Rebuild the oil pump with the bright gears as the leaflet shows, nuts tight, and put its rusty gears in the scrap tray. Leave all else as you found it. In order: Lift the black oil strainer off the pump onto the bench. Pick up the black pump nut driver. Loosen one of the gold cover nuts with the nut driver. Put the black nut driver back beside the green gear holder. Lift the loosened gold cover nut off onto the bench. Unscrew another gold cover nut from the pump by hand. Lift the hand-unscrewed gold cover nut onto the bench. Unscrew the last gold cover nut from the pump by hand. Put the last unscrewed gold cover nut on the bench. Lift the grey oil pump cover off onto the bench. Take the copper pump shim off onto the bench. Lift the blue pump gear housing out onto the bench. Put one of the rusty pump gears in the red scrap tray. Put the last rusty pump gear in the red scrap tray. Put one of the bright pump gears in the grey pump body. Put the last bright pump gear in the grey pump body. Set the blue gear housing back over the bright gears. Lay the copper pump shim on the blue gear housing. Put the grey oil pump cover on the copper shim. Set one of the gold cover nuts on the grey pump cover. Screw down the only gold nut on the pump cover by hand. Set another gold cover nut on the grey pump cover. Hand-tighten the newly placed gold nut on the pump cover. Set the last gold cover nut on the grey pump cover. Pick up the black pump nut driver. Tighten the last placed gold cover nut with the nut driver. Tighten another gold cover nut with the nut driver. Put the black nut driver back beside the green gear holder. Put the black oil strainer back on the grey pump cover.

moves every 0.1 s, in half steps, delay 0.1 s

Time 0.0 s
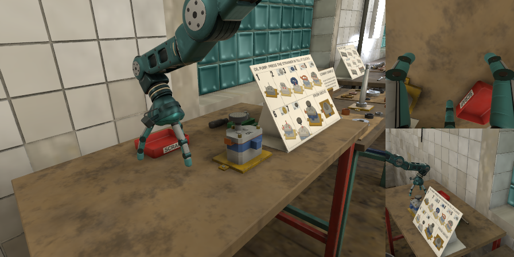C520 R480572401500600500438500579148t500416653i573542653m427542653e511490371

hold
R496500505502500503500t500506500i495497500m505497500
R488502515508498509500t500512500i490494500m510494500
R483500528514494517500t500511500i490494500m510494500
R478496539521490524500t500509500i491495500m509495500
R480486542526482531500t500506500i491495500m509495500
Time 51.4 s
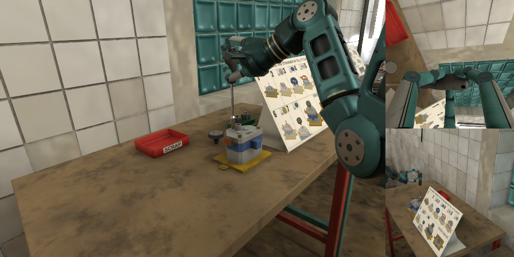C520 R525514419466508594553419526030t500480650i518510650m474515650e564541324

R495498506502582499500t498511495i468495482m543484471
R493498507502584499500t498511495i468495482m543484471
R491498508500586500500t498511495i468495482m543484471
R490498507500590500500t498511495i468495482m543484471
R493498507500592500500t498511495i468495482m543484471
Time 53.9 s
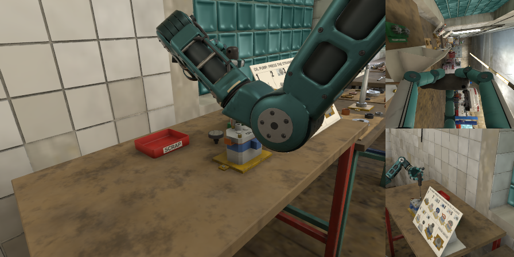C520 R526515421558508581552419471031t500480650i518510650m474515650e541535333

R506508491499408498500t498511495i468495482m543484471
R508508490499408498500t498511495i468495482m543484471
R509508492500412500500t498511495i468495482m543484471
R510508493500416500500t498511495i468495482m543484471
R508508494499416498500t498511495i468495482m543484471
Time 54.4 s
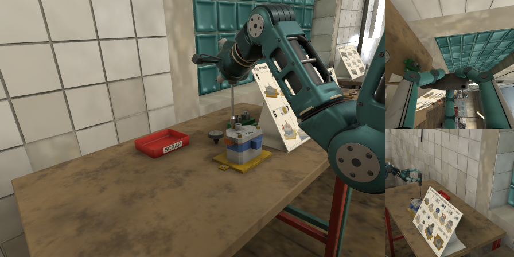C520 R526515420485507599558420515031t500480650i518510650m474515650e562541321

R508508497499412498500t498511495i468495482m543484471
R509508499500412500500t498511495i468495482m543484471
R510506500500418500500t498511495i468495482m543484471
R510502500500436500500t498511495i468495482m543484471
R504494499500470500500t498511495i468495482m543484471
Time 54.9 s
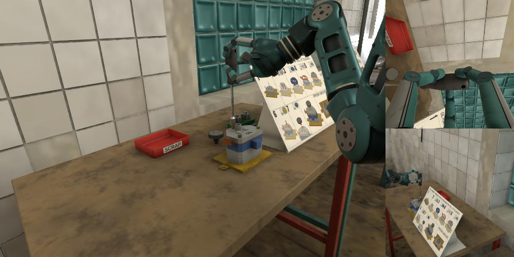C520 R526515418426507567535419547030t500480650i518510650m474515650e570538337

R496492498499508498500t498511495i468495482m543484471
R488492496499542498500t498511495i468495482m543484471
R488496496500566500500t498511495i468495482m543484471
R489498495502578499500t498511495i468495482m543484471
R492498498502582499500t498511495i468495482m543484471
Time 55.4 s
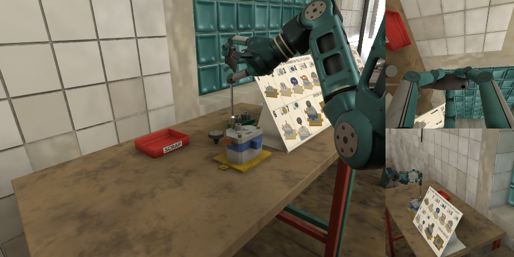C520 R525514419454508589549419533030t500480650i518510650m474515650e565541326

R492498503500582500500t498511495i468495482m543484471
R492500506501582502500t498511495i468495482m543484471
R493498507503584501500t498511495i468495482m543484471
R493498507502586499500t498511495i468495482m543484471
R493498507500590500500t498511495i468495482m543484471
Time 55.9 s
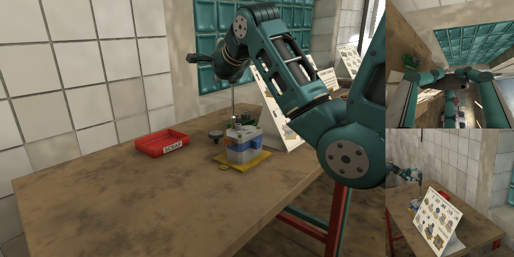C520 R526514421525508596558419491030t500480650i518510650m474515650e553539326

R494498509500592500500t498511495i468495482m543484471
R497498509500592500500t498511495i468495482m543484471
R500498510500590500500t498511495i468495482m543484471
R501498509500584500500t498511495i468495482m543484471
R503498508500576500500t498511495i468495482m543484471
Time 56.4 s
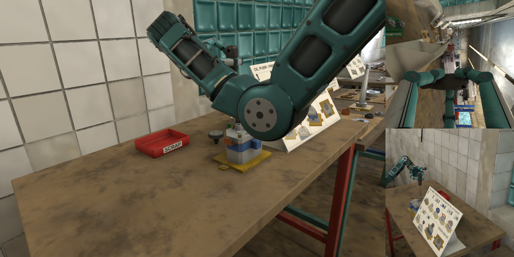C520 R526514422586507550535419452030t500480650i518510650m474515650e527524345

R503500508500570500500t498511495i468495482m543484471
R504500507498560501500t498511495i468495482m543484471
R503500505499550503500t498511495i468495482m543484471
R505500504499544503500t498511495i468495482m543484471
R504500502500528500500t498511495i468495482m543484471
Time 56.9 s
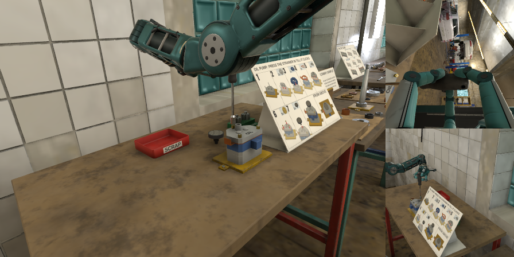C520 R527514422600507501506419441030t500480650i518510650m474515650e516500363

R503500501500512500500t498511495i468495482m543484471
Rt498511495i468495482m543484471
Rt498511495i468495482m543484471
Rt498511495i468495482m543484471
R500506500498498501500t498511495i468495482m543484471
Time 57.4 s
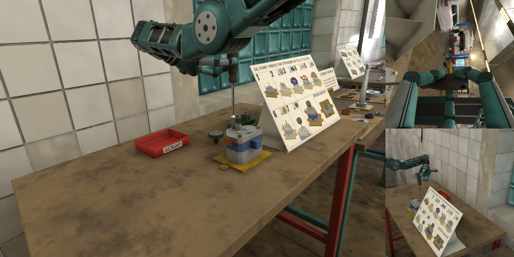C520 R528514422600507495503419441030t500480650i518510650m474515650e515496366

R500512500498494501500t498511495i468495482m543484471
R499510498500478500500t498511495i468495482m543484471
R497504495500462500500t498511495i468495482m543484471
R496506491500454500500t498511495i468495482m543484471
R497506492500444500500t498511495i468495482m543484471
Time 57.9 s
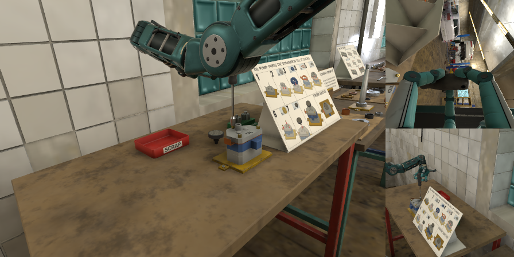C520 R527515422598508517517419443030t500480650i518510650m474515650e519510357

R498506494500436500500t498511495i468495482m543484471
R500506493499428498500t498511495i468495482m543484471
R500506490499420498500t498511495i468495482m543484471
R502506489500412500500t498511495i468495482m543484471
R503508491500408500500t498511495i468495482m543484471
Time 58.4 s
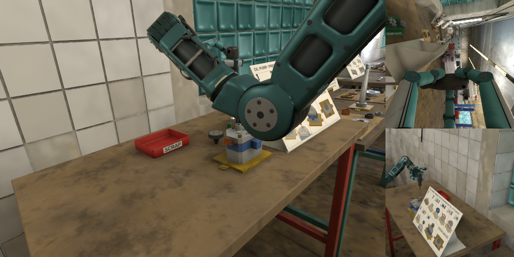C520 R526515421568508573548419465030t500480650i518510650m474515650e537532336

R506508491500408500500t498511495i468495482m543484471
R507508493499410498500t498511495i468495482m543484471
R507508493499410498500t498511495i468495482m543484471
R505508494500414500500t498511495i468495482m543484471
R508508494500416500500t498511495i468495482m543484471
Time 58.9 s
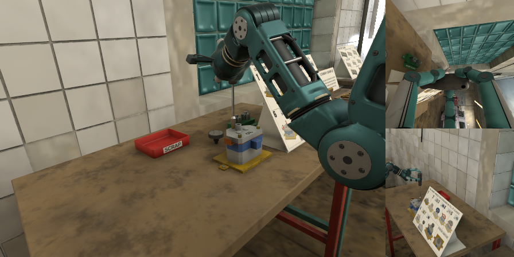C520 R526515420496508600558419509030t500480650i518510650m474515650e561541322

R508508497500416500500t498511495i468495482m543484471
R509508499500412500500t498511495i468495482m543484471
R508506502498414501500t498511495i468495482m543484471
R511506502497420499500t498511495i468495482m543484471
R508500502497444499500t498511495i468495482m543484471
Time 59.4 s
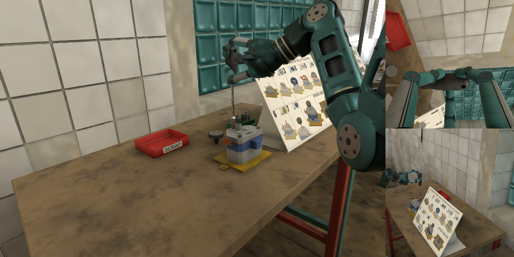C520 R526515418431507572538419545030t500480650i518510650m474515650e569539334

R503494501500476500500t498511495i468495482m543484471
R494492499500516500500t498511495i468495482m543484471
R491494497500548500500t498511495i468495482m543484471
R489496495500570500500t498511495i468495482m543484471
R489498498500580500500t498511495i468495482m543484471
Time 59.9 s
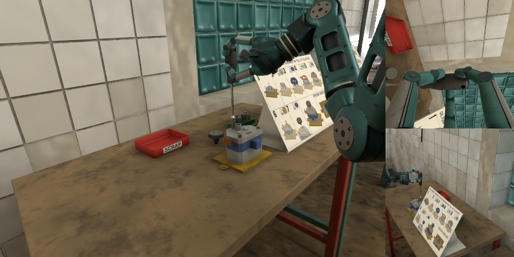C520 R526514419445508583545419538030t500480650i518510650m474515650e567540330

R491500501500582500500t498511495i468495482m543484471
R493500504500582500500t498511495i469495482m543484471
R492498506500582500500t498511495i468495482m543484471
R492498506502584499500t498511495i468495482m543484471
R493498507502588499500t498511495i469495482m543484471
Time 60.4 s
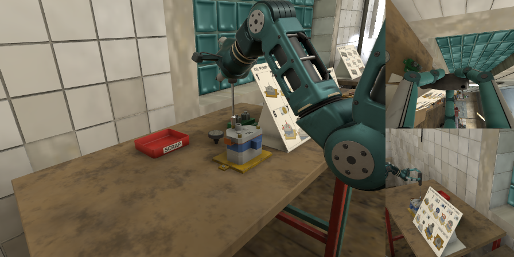C520 R526514421513508599559419499030t500480650i518510650m474515650e556540325

R494498509500590500500t498511495i469495482m543484471
R494498509501592502500t498511495i469495482m543484471
R497500509500592500500t498511495i469495482m543484471
R500498510500590500500t498511495i469495483m543484471
R502496511500582500500t498511495i469495483m543484471
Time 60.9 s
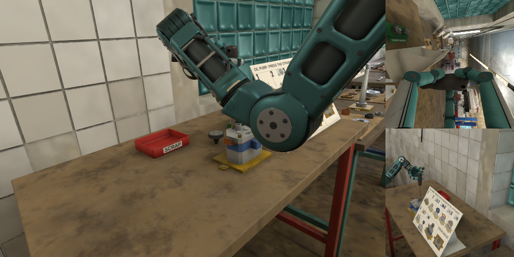C520 R526514422580508559540419457030t500480650i518510650m474515650e530527342

R503498508500574500500t498511495i469495482m543484471
R504500507500568500500t498511495i469495482m543484471
R504500507498558501500t498511495i469495483m543484471
R504502507499548503500t498511495i469495483m543484471
R503502505499540503500t498511495i469495483m543484471
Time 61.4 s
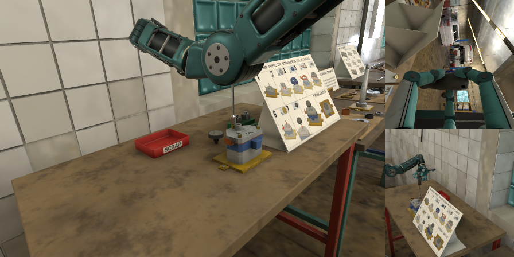C520 R527513422599507507510419442030t500480650i518510650m474515650e517504361

R503506501500524500500t498511495i469495483m543484471
R501510497500502500500t498511495i469495483m543484471
R498512497498476501500t498511495i469495483m543484471
R497506495499460503500t498511495i469495483m543484471
R497506492500452500500t498511495i468495482m543484471
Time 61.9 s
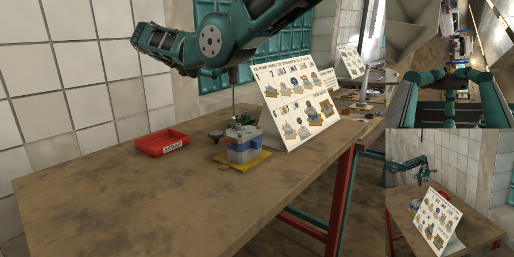C520 R527515422599508510513419442030t500480650i518510650m474515650e518506359

R497506492500442500500t498511495i468495482m543484471
R497506492499432498500t498511495i468495483m543484471
R499506491499424498500t498511495i468495483m543484471
R500506490499418498500t498511495i468495482m543484471
R502506489500412500500t498511495i468495482m543484471
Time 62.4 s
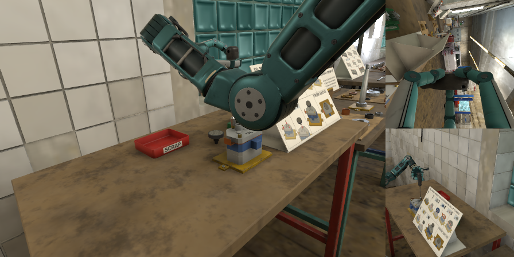C520 R526515422576508564543419459030t500480650i518510650m474515650e533529340

R505506489500408500500t498511495i468495482m543484471
R506508491499408498500t498511495i468495482m543484471
R506508491499408498500t498511495i468495482m543484471
R506508491499410498500t498511495i468495482m543484471
R507508493500414500500t498511495i468495482m543484471
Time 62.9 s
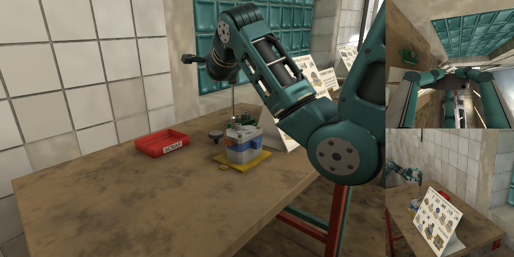C520 R526515420508508599559419502030t500480650i518510650m474515650e558541323

R508508494500416500500t498511495i468495482m543484471
R508508497500416500500t498511495i468495482m543484471
R508508497499412498500t498511495i468495482m543484471
R510506500499414498500t498511495i468495482m543484471
R510506500500422500500t498511495i468495482m543484471
